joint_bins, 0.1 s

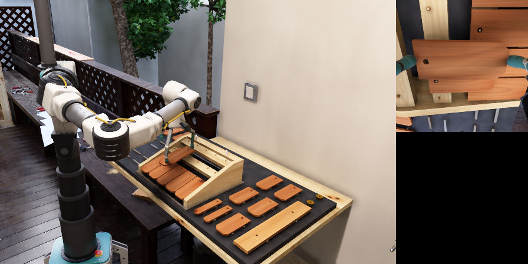R joints 73 61 -70 109 -86 83 45, 464 -164 149, 3 31 -95, -100 -1 -4, 147, tips 0 -77 199, 66 39 200, -75 43 199. Torso joints 412. Base. Camera 294 -1411 764, 20 90 -39, 98 -20 3

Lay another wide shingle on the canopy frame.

128 128 128 128 128 128 128 193 128 128 128 128 128 128 128 128 128 128 128 128 128
